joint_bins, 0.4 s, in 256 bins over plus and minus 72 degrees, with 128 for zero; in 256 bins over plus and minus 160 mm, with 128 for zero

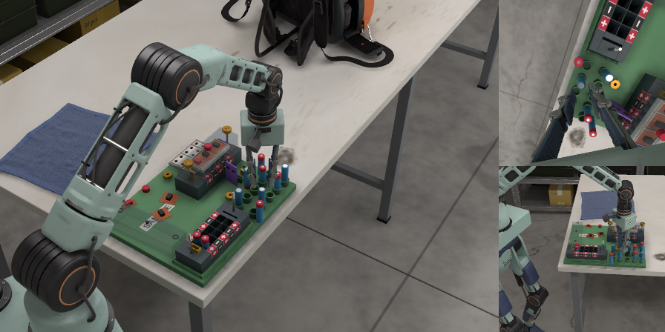R joints -18 46 7 81 -7 54 -33, 573 217 966, 1 -1 -100, -87 50 -1, 28. Torso joints 423. Base. Camera -101 -791 2066, 40 64 -66, 84 -54 0

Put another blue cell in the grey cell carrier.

128 130 128 129 128 125 128 51 128 128 128 128
